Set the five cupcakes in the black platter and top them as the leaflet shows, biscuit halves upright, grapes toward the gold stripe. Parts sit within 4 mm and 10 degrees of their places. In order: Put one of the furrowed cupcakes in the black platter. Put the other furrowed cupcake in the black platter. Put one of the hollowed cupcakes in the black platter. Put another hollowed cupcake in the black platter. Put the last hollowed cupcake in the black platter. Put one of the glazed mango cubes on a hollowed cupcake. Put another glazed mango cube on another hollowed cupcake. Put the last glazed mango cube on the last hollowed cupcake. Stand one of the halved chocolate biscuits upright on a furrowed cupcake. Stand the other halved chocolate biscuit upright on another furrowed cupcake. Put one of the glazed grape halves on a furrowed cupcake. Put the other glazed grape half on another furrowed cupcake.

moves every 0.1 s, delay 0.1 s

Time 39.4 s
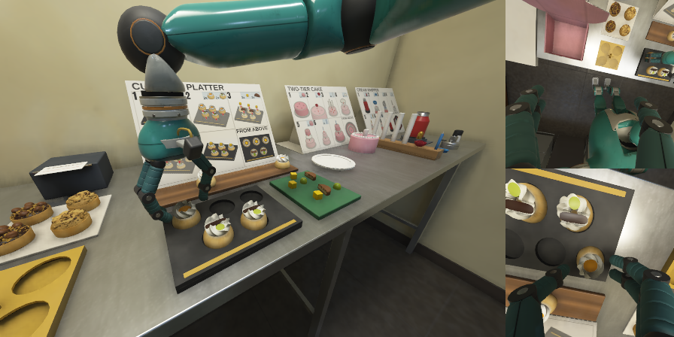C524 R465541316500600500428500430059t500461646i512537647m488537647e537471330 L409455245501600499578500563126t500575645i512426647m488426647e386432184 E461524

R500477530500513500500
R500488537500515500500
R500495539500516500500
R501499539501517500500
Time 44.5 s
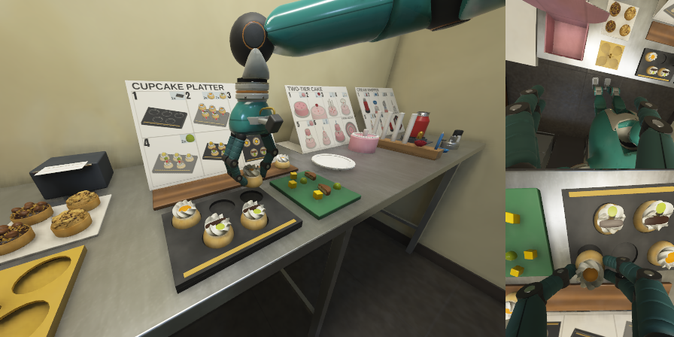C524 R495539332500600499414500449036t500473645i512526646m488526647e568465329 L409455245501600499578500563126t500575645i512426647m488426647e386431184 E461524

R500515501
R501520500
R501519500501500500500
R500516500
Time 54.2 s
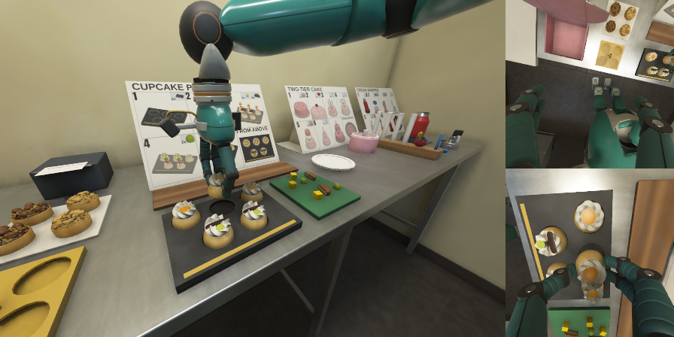C524 R480540323500600500449500586036t500473646i512527647m488526646e553468331 L409455245501600499578500563126t500575645i512426647m488426647e386432184 E461524

R500507501
R499514501
R499518501
R499519500
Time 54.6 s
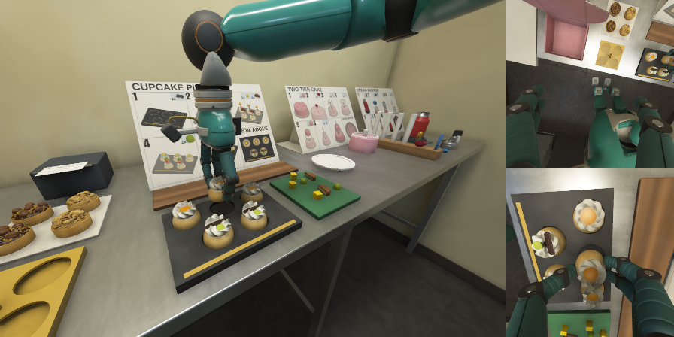C524 R480544323500600500449500586036t500473646i512527647m488526646e552470331 L409455245501600499578500563126t500575645i512426647m488426647e386432184 E461524

R499516500
R500511500500500500500
R500505500
hold
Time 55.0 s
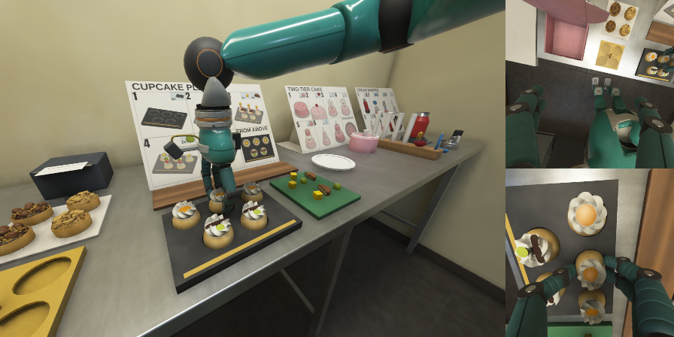C524 R480550323500600500449500586036t500473646i512527647m488526646e551473331 L409455245501600499578500563126t500575645i512426647m488426647e386432184 E461524

Rt500507498i500494499m500495499
hold
R500500500t500505499i500496499m500497499
Rt500501500i500499500m500499500
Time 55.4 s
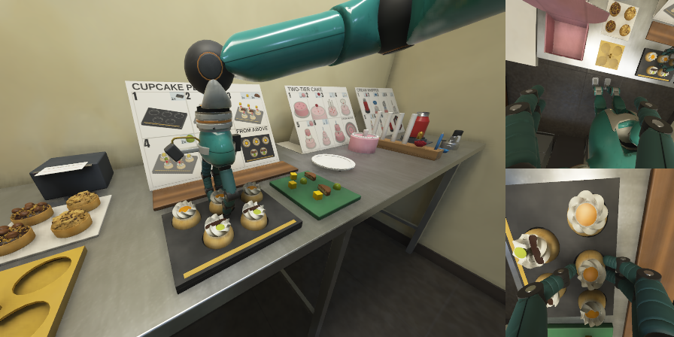C524 R480550323500600500449500586036t500473646i512527647m488526646e551473331 L409455245501600499578500563126t500575645i512426647m488426647e386432184 E461524

Rt500499500i500501500m500501500
Rt500498500i500502500m500503500
Rt500497500i500504500m500504500
Rt500496500i500505500m500505500
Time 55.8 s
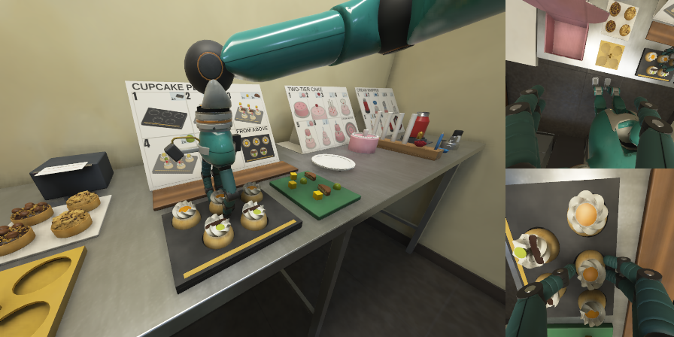C524 R480550323500600500449500586040t500471646i512528647m488528647e551473331 L409455245501600499578500563126t500575645i512426647m488426647e386432184 E461524

Rt500493500i500509500m500506500
Ri500506500
hold
hold
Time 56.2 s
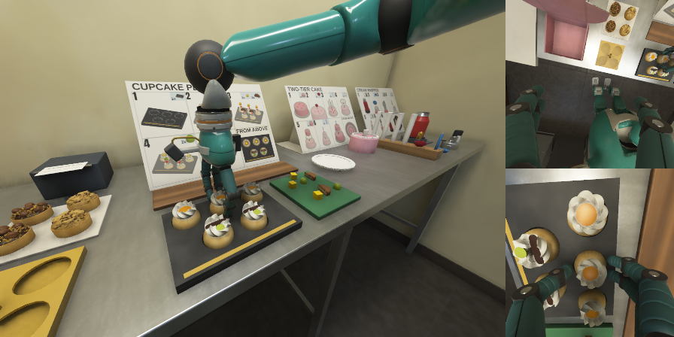C524 R480550323500600500449500586053t500465646i512535647m488534647e551473331 L409455245501600499578500563126t500575645i512426647m488426647e386432184 E461524

hold
hold
R500488500t500503500i500498500m500499500
R502476501t500506499i500496500m500496500
R510470506500496500500t500502500i500499500m500499500
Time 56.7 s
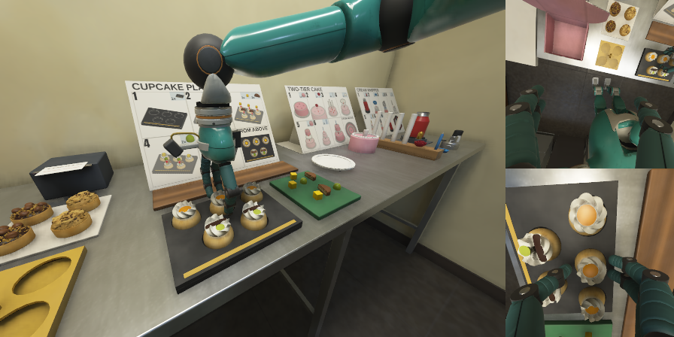C524 R480545323500600500449500586050t500467646i512534647m488533647e552471331 L409455245501600499578500563126t500575645i512426647m488426647e386432184 E461524

R521473513500492500500i500499500
R531481520500487500500
R537491523500484500500t500499500i500499500e536486495
R538498524500483499500e535488494
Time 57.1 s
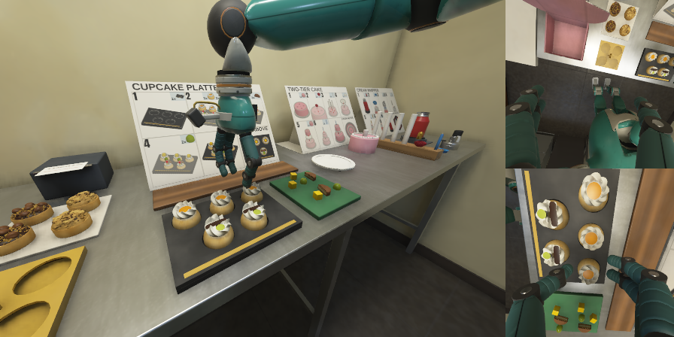C524 R492537330500600500435500576049t500467646i512533647m488533647e565464330 L409455245501600499578500563126t500575645i512426647m488426647e386432184 E461524

R537500524500483499500
R537503523500483500500
R537504523500483500500
R537508523500484500500
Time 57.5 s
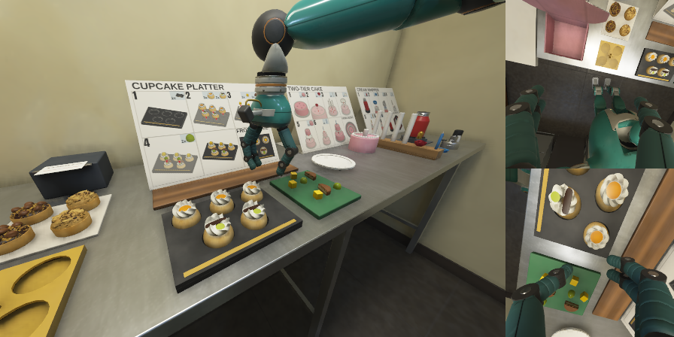C524 R510538341500600500416500554049t500467646i512533647m488533647e579461326 L409455245501600500578500563126t500575645i512426647m488426647e386431184 E461524

R535512522500485500500
R529514518500487500500
R521514513500490500500
R511509508
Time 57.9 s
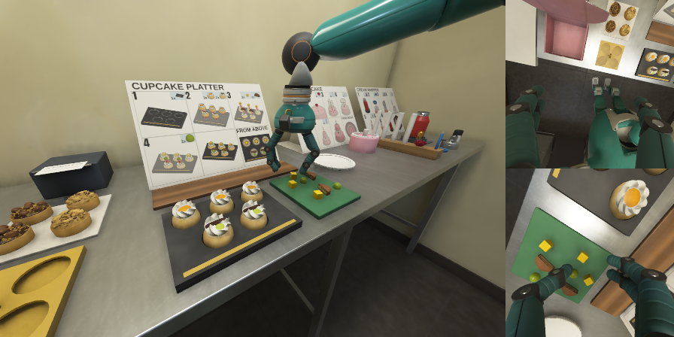C524 R521543348500600500408500540049t500467646i512533647m488533647e587460322 L409455245501600499578500563126t500575645i512426647m488426647e386431184 E461524

hold
hold
hold
hold
R500501498500493500500t500505500i500495500m500495500
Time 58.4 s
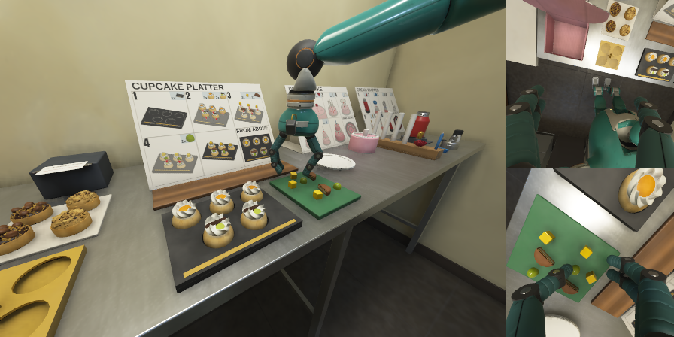C524 R522543349500600500408500539049t500467646i512533647m488533647e587461322 L409455245501600499578500563126t500575645i512426647m488426647e386431184 E461524

R500501497500487500500
R500502497500485500500t500505500i500495500m500495500
R500502497500484500500t500505500i500495500m500495500
R499502497500483500500t500502500i500499500m500499500
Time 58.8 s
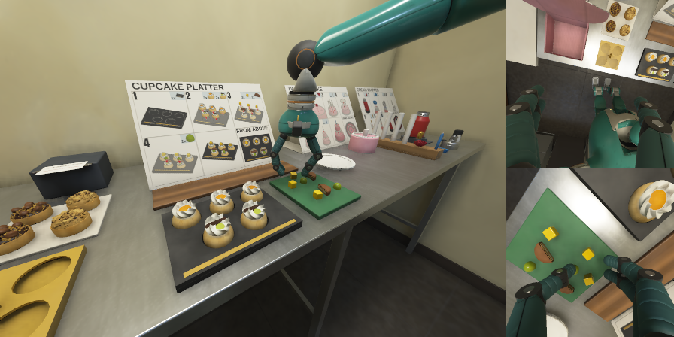C524 R522544347500600500402500519038t500472646i512527647m488527647e587461322 L409455245501600499578500563126t500575645i512426647m488426647e386431184 E461524

R499502498500484500500t500504499i500497499m500497499e497498501
R500503498500488500500t500502500i500498500m500497500
R500503498500493500500t500503500i500498500m500498500
R500504498t500506498i500496499m500496499
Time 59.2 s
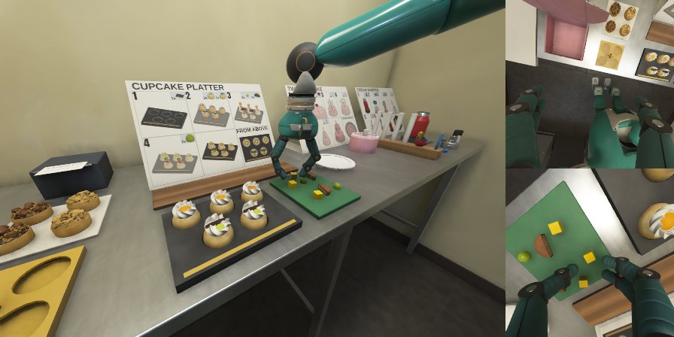C524 R522545346500600500400500501032t500476645i512524647m488524646e587461322 L409455245501600499578500563126t500575645i512426647m488426647e386432184 E461524

R500503499t500499500i500499500m500499500
R500503500t500498500
R500503500t500497501m500501501
R500504500
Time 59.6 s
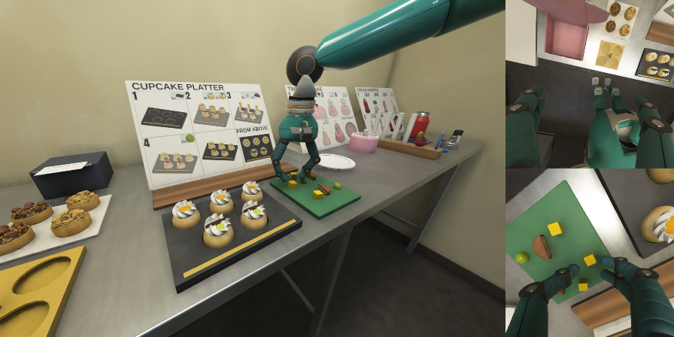C524 R522547346500600500400500500031t500476645i512523646m488523646e587461322 L409455245501600499578500563126t500575645i512426647m488426647e386432184 E461524

R500504500
R500504500
R500504500
R500503499
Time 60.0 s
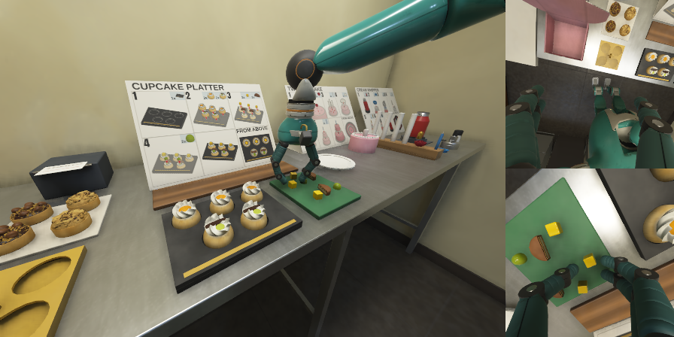C524 R522549346500600500400500500031t500475645i512523646m488524647e586462323 L409455245501600499578500563126t500575645i512426647m488426647e386431184 E461524

R500503499
R500504500
R500504500
hold
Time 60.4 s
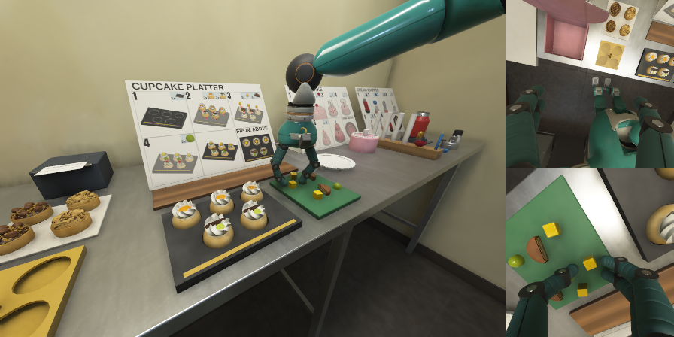C524 R522550346500600500400500500031t500475645i512523646m488524647e586463323 L409455245501600499578500563126t500575645i512426647m488426647e386431184 E461524

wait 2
Rt500505500i500495500m500495500
hold
Rt500505500i500495500m500495500
Rt500505500i500495500m500495500
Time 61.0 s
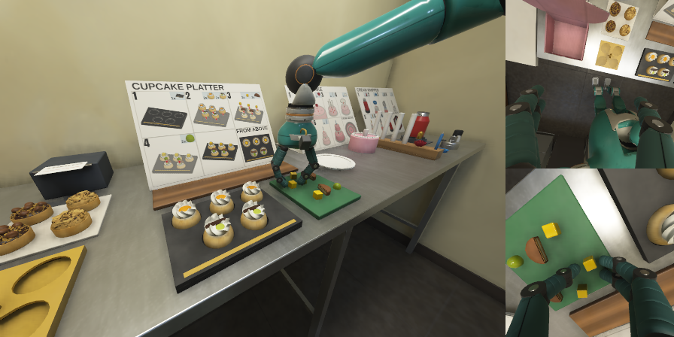C524 R522550346500600500400500500023t500479645i512520646m488520647e586463323 L409455245501600499578500563126t500575645i512426647m488426647e386431184 E461524

Rt500505500i500495500m500495500
Rt500505500i500495500m500495500
Rt500505500i500495500m500495500
Rt500502500i500498500m500498500
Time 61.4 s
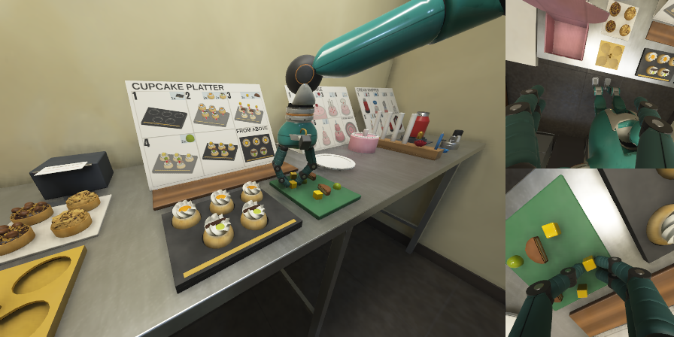C524 R522550346500600500400500500012t500485645i512514647m488514647e586463323 L409455245501600499578500563126t500575645i512426647m488426647e386431184 E461524

Rt500503499i500498499m500498499
Rt500503498i500497498
Rt500505498i500495498m500497499
hold
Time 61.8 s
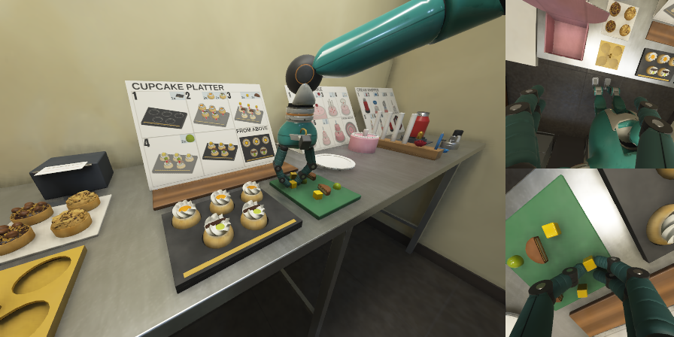C524 R522550346500600500400500500009t500487645i512514646m488512646e586463323 L409455245501600499578500563126t500575645i512426647m488426647e386432184 E461524

hold
hold
hold
R497488498500499500500
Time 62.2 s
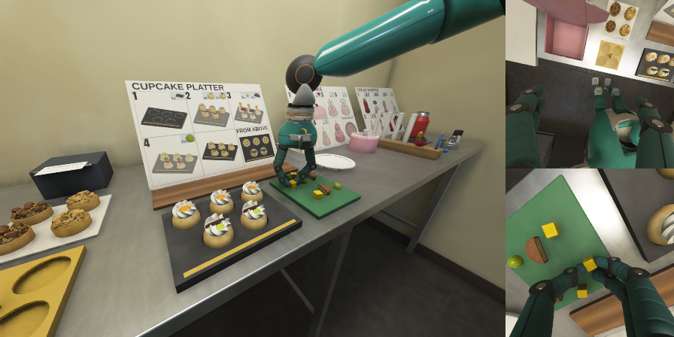C524 R522550346500600500400500500007t500488645i512514646m488510646e586463323 L409455245501600499578500563126t500575645i512426647m488426647e386431184 E461524

R492476496
R481471491501497500500
R470473484500496500500
R463479480500495500500
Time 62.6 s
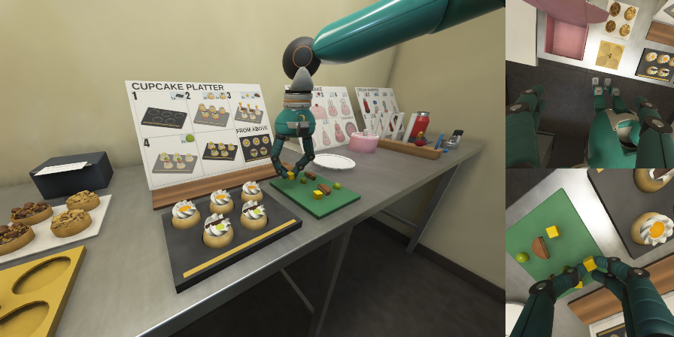C524 R516541343500600501400500497007t500488645i512514646m488509646e583460324 L409455245501600499578500563126t500575645i512426647m488426647e386431184 E461524

R458485478500495500500
R456491477500495500500e463504512
R456495477500495500500e460504511
R457500477500495500500
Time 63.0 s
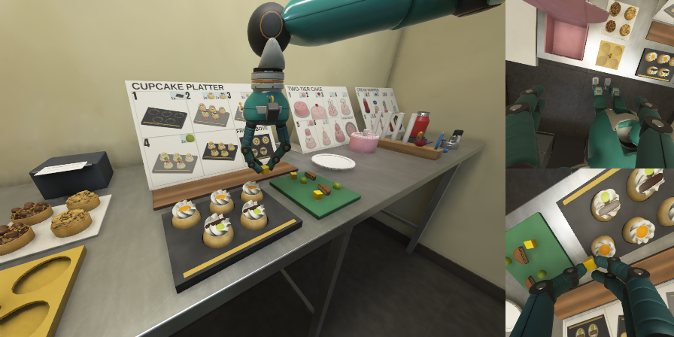C524 R495534333500600501401500489007t500488645i512514646m488509646e568462329 L409455245501600499578500563126t500575645i512426647m488426647e386431184 E461524

R459504478500495500500
R466506483500496500500
R475508487
R487506493500499501500
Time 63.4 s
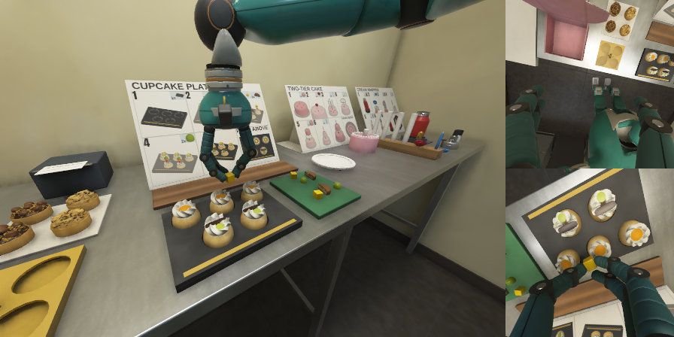C524 R482536326501600500401501483007t500488645i512514646m488509646e553466331 L409455245501600499578500563126t500575645i512426647m488426647e386431184 E461524

hold
hold
hold
Rt500502500i500494499
